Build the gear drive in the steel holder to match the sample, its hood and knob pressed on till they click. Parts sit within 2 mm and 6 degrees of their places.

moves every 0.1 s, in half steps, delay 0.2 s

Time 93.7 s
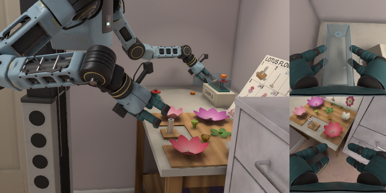C516 R511559429558567546562500422041t519472613i519528613m481528613r481471613e408530430 L592586656570571512517500401049t519533621i519468620m481468620r481533620e488538610

R496450500e500444502 L498450500e500444500
R498468500e500456504 L498466500e502454498
hold
R498494500
hold
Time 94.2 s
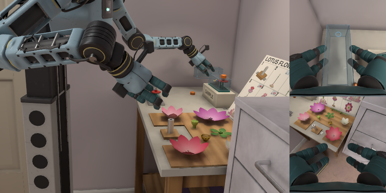C516 R511548429558567546562500422041t519472613i519528613m481528613r481471613e408520431 L592576656569571512517500401049t519533621i519468620m481468620r481533620e488528610

hold
L487494491500508500500
L475492482500514500500
L458488471500526500500
L446488464500534500500
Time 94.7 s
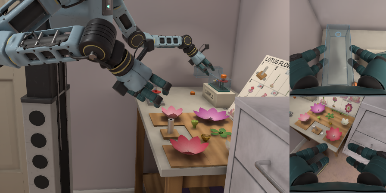C516 R511548429558567546562500422041t519472613i519528613m481528613r481471613e408519431 L591575655570571510514500401049t519533621i519468620m481468620r481533620e487528610

L435486456500542498500
L429486451500548498500
L425486447500552500500
L425488447500552500500
L424490445498552500500
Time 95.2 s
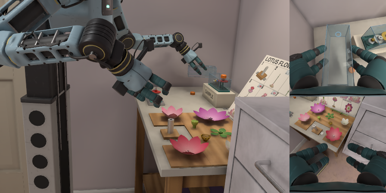C516 R511548429558567546562500422041t519472613i519528613m481528613r481471613e408519431 L579573646570571491487501401049t519533621i519468620m481468620r481533620e474531613

L420492442498552500500
L416494440498552500500
L410496436498554500500
L406498432500554500500
L404498431500554500500
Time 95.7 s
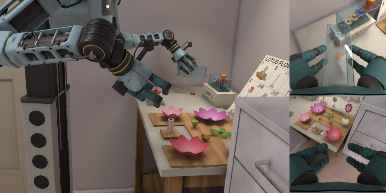C516 R511548429558567546562500422041t519472613i519528613m481528613r481471613e408519431 L562571634563571468454501411049t519533621i519468620m481468620r481533620e461531614

L405498429498552502500
L403498429498552502500
L403498427498552502500
L403498427498552500500
L405498427498554500500
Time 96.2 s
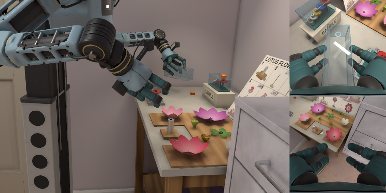C516 R511548429558567546562500422041t519472613i519528613m481528613r481471613e408519431 L543571620548571449426501433049t519533621i519468620m481468620r481533620e449531613

L407498430498554502500
L410498432498552502500
L414500436498552502500
L426502445498548502500
L441506454498544502500
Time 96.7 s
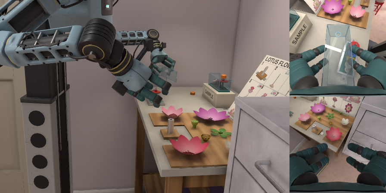C516 R511548429558567546562500422041t519472613i519528613m481528613r481471613e408519431 L524571607527571435407501462049t519533621i519468620m481468620r481533620e439528612

L462514469498534502500
L479520483500526500500
L490516493
L496510498500508500500
hold
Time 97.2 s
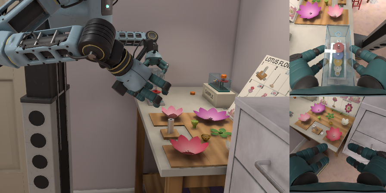C516 R511548429558567546562500422041t519472613i519528613m481528613r481471613e408519431 L516574600512571431401501484049t519533621i519468620m481468620r481533620e438527613

hold
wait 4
L502500500
hold
hold
hold
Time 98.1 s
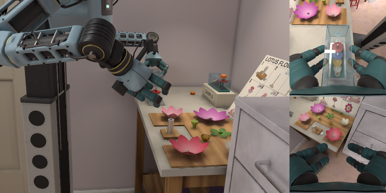C516 R511548429558567546562500422041t519472613i519528613m481528613r481471613e408519431 L516574600511571430401500485049t519533621i519468620m481468620r481533620e439527614

hold
L500512500502500500500
L500524502504500502500
L500536502
L500540500
L500544500
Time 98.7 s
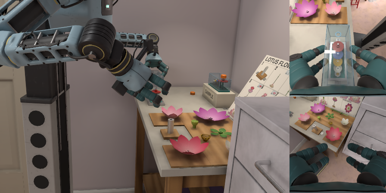C516 R511548429558567546562500422041t519472613i519528613m481528613r481471613e408519431 L516577601510572431401500485049t519533621i519468620m481468620r481533620e439527614

L500544500
L500542500
L500538500
L500526500
hold
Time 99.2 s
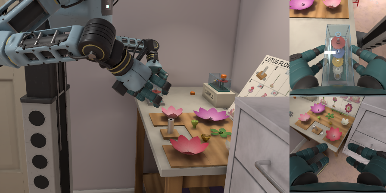C516 R511548429558567546562500422041t519472613i519528613m481528613r481471613e408519431 L516586601510572431401499485049t519533621i519468620m481468620r481533620e441529613

hold
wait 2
Lr500466483
L498502498
L498508498502502498500
L498512498
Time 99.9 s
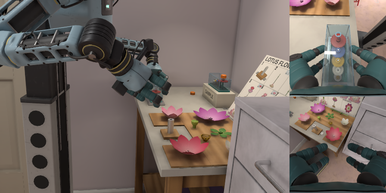C516 R511548429558567546562500422041t519472613i519528613m481528613r481471613e408519431 L516588601510572432401500485049t519533621i519468620m481468620r481533620e442529612

L498514500
L500512500
L500512500
L500512500
L500512500
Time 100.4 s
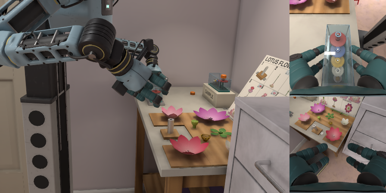C516 R511548429558567546562500422041t519472613i519528613m481528613r481471613e408519431 L516590601510573432401501486049t519533621i519468620m481468620r481533620e442530612

L500510500
L500508500
L498510500
L500498500
hold
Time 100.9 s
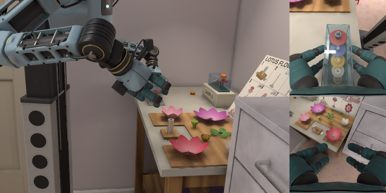C516 R511548429558567546562500422041t519472613i519528613m481528613r481471613e408519431 L516592601510572432401500486049t519533620i519468620m481468620r481533620e443530612

hold
L500500500
hold
hold
hold
L500504498
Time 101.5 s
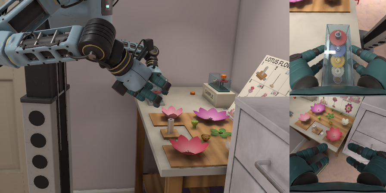C516 R511548429558567546562500422041t519472613i519528613m481528613r481471613e408519431 L516592601510573432401501486049t519533620i519468620m481468620r481533620e443530612

L500506498
L500508498
L500510500
L500514500
L500516500
L500518500
L500520500
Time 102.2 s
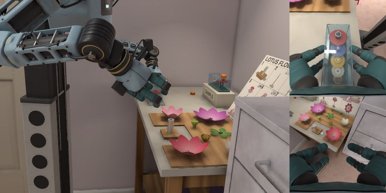C516 R511548429558567546562500422041t519472613i519528613m481528613r481471613e408519431 L516592601510572432401501486049t519533620i519468620m481468620r481533620e443530612

L500522500
L500526500
L500528500
L504502502500500500500
L502502502
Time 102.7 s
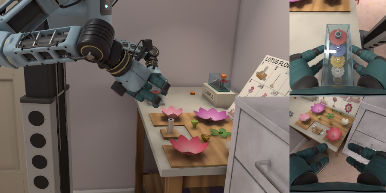C516 R510548428558567546562500422041t519472613i519528613m481528613r481471613e408519431 L516593601510572432401501486049t519533620i519468620m481468620r481533620e444530612

hold
hold
hold
hold
L502500502500500500500
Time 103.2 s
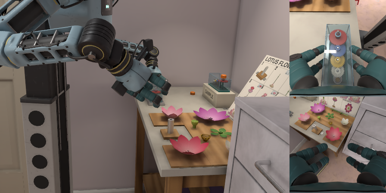C516 R511548429558567546562500422041t519472613i519528613m481528613r481471613e408519431 L516592601510572432401500486049t519533620i519468620m481468620r481533620e443530612

hold
hold
hold
L500500500500500500500
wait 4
L500502500t500489497i500518494m500518494r500482494
L500504498502500500500t500501500i500501500m500501500r500501500
Lt500502504i500498504m500498504r500502504
Lt500501508i500496509m500497509r500503509
Lt500509512i500491512m500490512r500508512
Lt500512509i500487509m500487509r500511509
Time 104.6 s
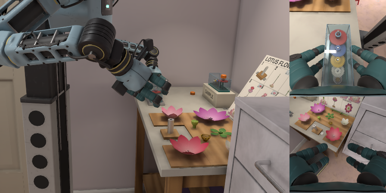C516 R511548429558567546562500422041t519472613i519528613m481528613r481471613e408519431 L516592601510572432401500486054t519535622i519465622m481465622r481536622e443530612

Lt500510504i500490504m500490504r500509504
Lm500495500r500506500
Lt500502499m500498499
Lt500501499i500499499
hold
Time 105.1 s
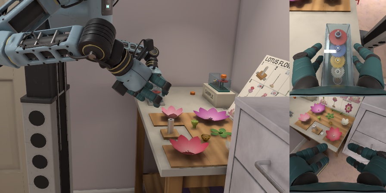C516 R511548429558567546562500422041t519472613i519528613m481528613r481471613e408519431 L516593601510573432401500486078t519547632i519453632m481453632r481547632e443530611

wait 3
L500482500
L500466500
L498450500
L500442500500498500500t500496499i500505497m500505498r500495498
L506432502498492500500t500489489i500514486m500512487r500487486
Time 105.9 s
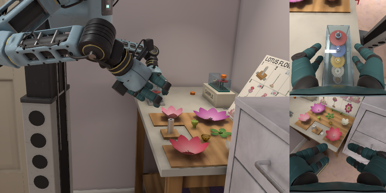C516 R511548429558567546562500422041t519472613i519528613m481528613r481471613e408519431 L516590601510573432401500486079t519548631i519452631m481452631r481548631e442529612

L517428509498484500500t500487486i500516485m500514486r500485485
L535436520496472500500t500485483i500515484m500515483r500485483
L552452530496462498500t500489487i500510488m500511487r500489488
L568472539494454498500t500496496i500501498m500503497r500499498
L575490543494450498500t500495498i500509496m500508497r500491496
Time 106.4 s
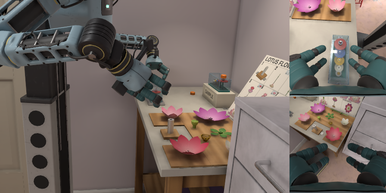C516 R511548429558567546562500422041t519472613i519528613m481528613r481471613e408519431 L519577603517572433403500476045t519531616i519470616m481468616r481531616e440528613

L581506546494448498500t500498498i500502498m500502498r500498498
L585520548496448498500
L591532550498446496500i500499498m500500497r500501498
L593542552498446496500t500495497i500507496m500507496r500493496
L595548554498446496500t500490494i500515491m500516491r500484491
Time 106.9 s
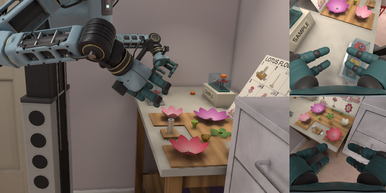C516 R511548429558567546562500422041t519472613i519528613m481528613r481471613e408519431 L536576611539569440416500445034t519526610i519475611m481474611r481525611e447532611

L597552555498446496500t500501500i500499500m500499500r500501500
L597550553498446496500
L597548553500446496500
L595540550500446496500
L591534548500448496500
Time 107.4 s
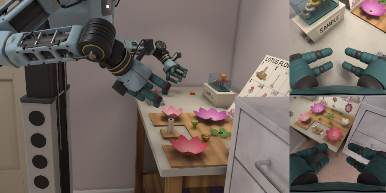C516 R511548429558567546562500422041t519472613i519528613m481528613r481471613e408519431 L555585622560567456441499419030t519524609i519478609m481477609r481522609e459536607

L581526544500450496500
L566522537500454496500
L545518523502464496500
L525518514502474496500
hold
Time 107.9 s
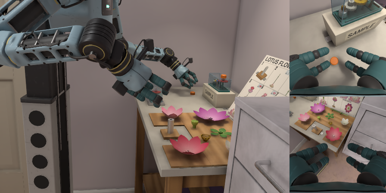C516 R511548429558567546562500422041t519472613i519528613m481528613r481471613e408519431 L572592632573565477471499404034t519525610i519475610m481475610r481525610e471537604

hold
L500504500502496500500
L498502500
hold
hold
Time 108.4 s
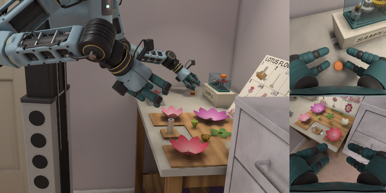C516 R511548429558567546562500422041t519472613i519528613m481528613r481471613e408519431 L575594633575564484479500402034t519525610i519475610m481475610r481525610e471538602

L498500500
L498504498
L496508498
L496512498
L496514498
L498514498
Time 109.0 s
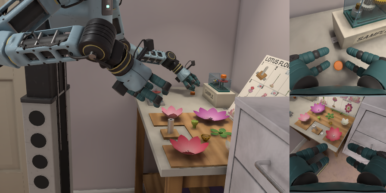C516 R511548429558567546562500422041t519472613i519528613m481528613r481471613e408519431 L574595633575564485480500402034t519525610i519475610m481475610r481525610e471538602

L498512498
L498512500
L498512500
L498512500
L498512498
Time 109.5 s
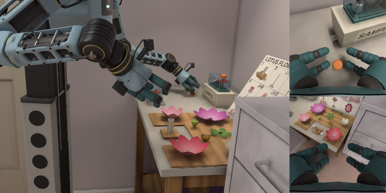C516 R511548429558567546562500422041t519472613i519528613m481528613r481471613e408519431 L574598633575564485480501402034t519525610i519475610m481475610r481525610e472538601

L500510500
L500508500
L498508500
L498508500
L498508500
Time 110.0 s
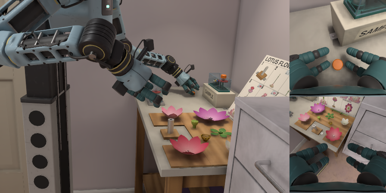C516 R511548429558567546562500422041t519472613i519528613m481528613r481471613e408519431 L574600633575564485480500402034t519525610i519475610m481475610r481525610e474538601

L498498500
hold
hold
hold
hold
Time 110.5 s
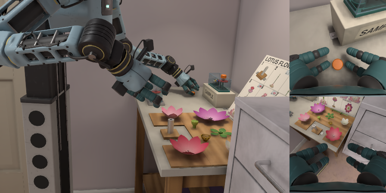C516 R511548429558567546562500422041t519472613i519528613m481528613r481471613e408519431 L574600633575564485480500402034t519525610i519475610m481475610r481525610e473538601

hold
Lt500495499i500505499m500505499r500495499
L500500502t500488499i500511499m500511499r500489499
Li500511499m500511499r500489499
L500498502t500499500i500503499m500502499r500497499
Lt500501499i500502498m500503497r500496497
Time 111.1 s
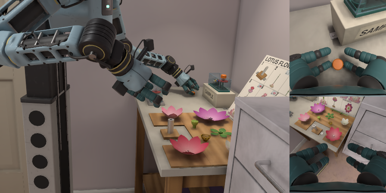C516 R511548429558567546562500422041t519472613i519528613m481528613r481471613e408519431 L574600633575564485480500402017t519516609i519483609m481481610r481519610e474538601

Lt500499497i500504496m500507494r500493494
Lt500496497i500506496m500509494r500491494
Lm500508495
Lt500499499
hold
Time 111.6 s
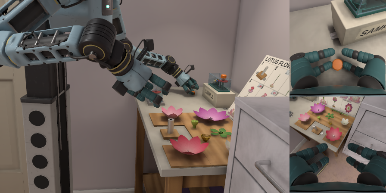C516 R511548429558567546562500422041t519472613i519528613m481528613r481471613e408519431 L574600633575564485480500402009t519514606i519489605m481481608r481518608e474538601

L498494500
L498490500
L498482500
L498476500
L500480498
hold
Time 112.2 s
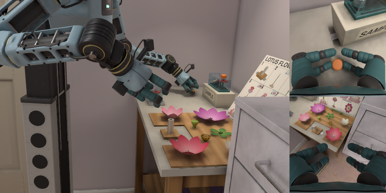C516 R511548429558567546562500422041t519472613i519528613m481528613r481471613e408519431 L574598633575564485480501402009t519514606i519489604m481481608r481518608e472538601

hold
L498498500
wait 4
L498498500
L494492496500504500500
L485486487500510500500
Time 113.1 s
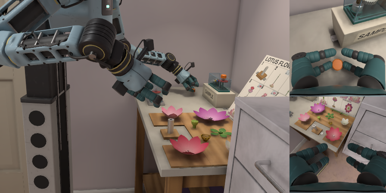C516 R511548429558567546562500422041t519472613i519528613m481528613r481471613e408519431 L574596633575564485480500402009t519514606i519489604m481481608r481518608e472538601

L466480472500518500500
L447474454498524500500
L426468437498530500500
L413462424498534500500
L405456415500536500500
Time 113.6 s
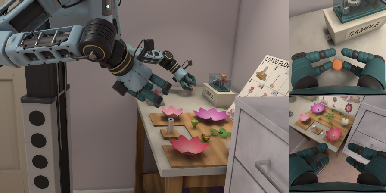C516 R511548429558567546562500422041t519472613i519528613m481528613r481471613e408519431 L567593627573564476469500405009t519514606i519489604m481481608r481518608e463539601

L402454413500536500500
L402452411498536500500
L402452411498536500500
L402454411496536500500
L402458409498536500500
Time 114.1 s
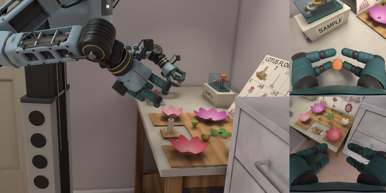C516 R511548429558567546562500422041t519472613i519528613m481528613r481471613e408519431 L548584610565565461448501415009t519514606i519489604m481481608r481518608e444537599

L400462409496536500500
L402468411498536500500
L411478420498534500500
L426488433498530500500
L449502452496524500500
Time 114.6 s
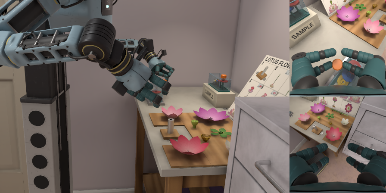C516 R511548429558567546562500422041t519472613i519528613m481528613r481471613e408519431 L528576592555565447430501429009t519514606i519489604m481481608r481518608e427531595

L470512472498518500500
L487514487498512500500
hold
hold
hold
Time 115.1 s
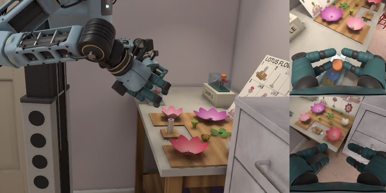C516 R511548429558567546562500422041t519472613i519528613m481528613r481471613e408519431 L521578586548564440422500438009t519514606i519489604m481481608r481518608e423529594

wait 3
L500502500
L500506500
L500510498
L500512498
L500514498
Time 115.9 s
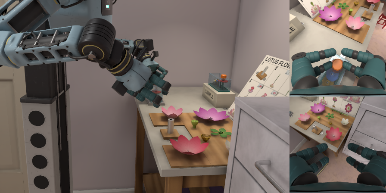C516 R511548429558567546562500422041t519472613i519528613m481528613r481471613e408519431 L521578586548564440421500438009t519514606i519489604m481481608r481518608e424530594

L500514500
L500514500
L500514502
L500512500
L500512500
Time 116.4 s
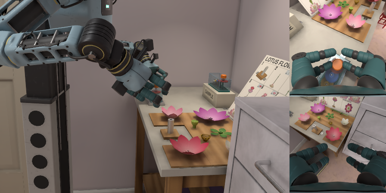C516 R511548429558567546562500422041t519472613i519528613m481528613r481471613e408519431 L521581586548564440421500438009t519514606i519489604m481481608r481518608e424530594

L500510500
L502510500
L500508500
L500508500
L500500500
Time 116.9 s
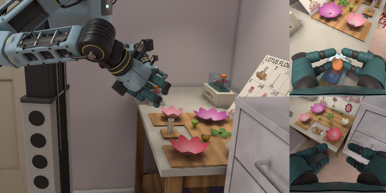C516 R511548429558567546562500422041t519472613i519528613m481528613r481471613e408519431 L521583586548564440421500438009t519514606i519489604m481481608r481518608e425531594

hold
hold
hold
hold
hold
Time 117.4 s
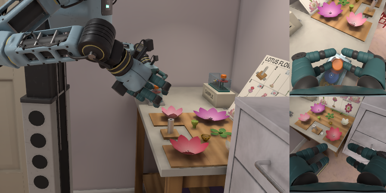C516 R511548429558567546562500422041t519472613i519528613m481528613r481471613e408519431 L521583586547564440421500438009t519514606i519489604m481481608r481517607e425530594

hold
Li500499500
Lt500502501i500496502m500504498r500496498
Lt500507502i500490504m500498500r500503500
Lt500510503i500487505m500494502r500507502
Lt500509503i500489504m500493502r500508502
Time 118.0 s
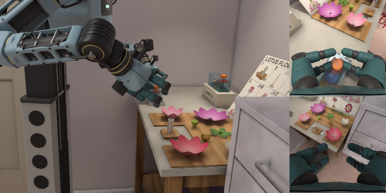C516 R511548429558567546562500422041t519472613i519528613m481528613r481471613e408519431 L521583586548564440421500438012t519515607i519488605m481481608r481518608e425530594

Lm500494502
Lm500497501r500503501
Li500498500
hold
hold
L502496500
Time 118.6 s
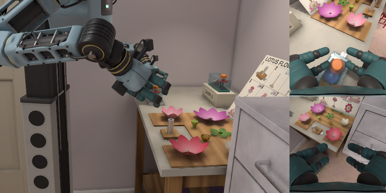C516 R511548429558567546562500422041t519472613i519528613m481528613r481471613e408519431 L521583586548564440421500438035t519525610i519475610m481475610r481525610e425530594

L500492500
L500488500
L500486500
L500484500t500498499i500503499m500503499r500497499
L500484500t500496499i500504499m500504499r500496499
L500484502i500505499r500496499
